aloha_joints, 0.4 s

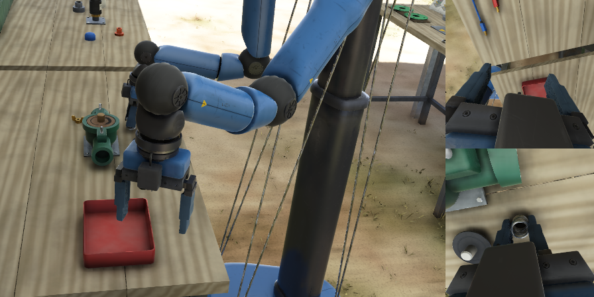R joints 24 -11 108 2 -86 -9, 388 -344 30, 19 -5 -98, -25 -97 0, 29. L joints 24 47 69 0 -114 28, 628 458 269, 3 1 -100, 78 -62 1, 94. Torso joints 803. Camera 910 1146 810, -44 -76 -48, -89 45 9
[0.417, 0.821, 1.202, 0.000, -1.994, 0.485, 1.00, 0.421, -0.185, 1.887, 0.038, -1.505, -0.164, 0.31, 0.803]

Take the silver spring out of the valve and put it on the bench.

[0.416, 0.822, 1.201, 0.000, -1.993, 0.485, 1.00, 0.419, -0.185, 1.879, 0.037, -1.495, -0.162, 0.58, 0.803]
